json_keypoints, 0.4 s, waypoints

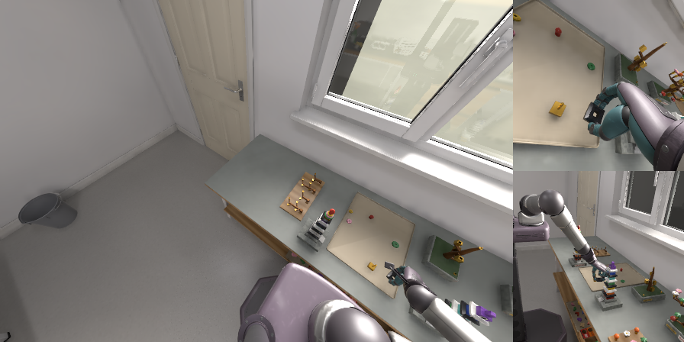R 423 -232 63, 0 0 -100, 95 -31 0, 36, tips 15 21 124, 24 72 125, 6 72 125, -10 42 56, -22 42 51. Base. Camera 0 196 932, 48 37 -80, 61 -79 0
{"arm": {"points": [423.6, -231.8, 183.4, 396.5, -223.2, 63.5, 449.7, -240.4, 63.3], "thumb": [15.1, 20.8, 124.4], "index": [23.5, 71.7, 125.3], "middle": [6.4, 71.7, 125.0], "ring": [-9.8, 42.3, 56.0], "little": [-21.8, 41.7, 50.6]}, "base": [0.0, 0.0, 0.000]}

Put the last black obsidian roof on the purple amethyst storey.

{"arm": {"points": [419.0, -298.9, 327.5, 397.7, -295.0, 207.7, 438.1, -301.3, 207.3], "thumb": [16.1, 34.1, 122.2], "index": [22.9, 65.1, 123.9], "middle": [6.1, 65.9, 123.3], "ring": [-9.9, 41.8, 56.6], "little": [-21.3, 41.3, 50.9]}, "base": [0.0, 0.1, 0.000]}
